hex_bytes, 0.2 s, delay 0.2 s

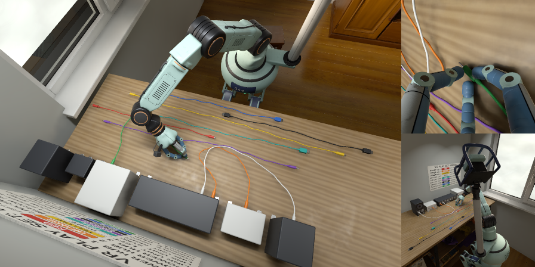R -127 849 290, 51 77 -38, -61 64 47, 15, tips 0 -16 146, 13 7 146, -14 8 146. Base. Camera 1649, -5 91 41, 100 6 0

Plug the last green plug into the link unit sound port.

7FE805803800800800E4180080080080880C807800800800800800800
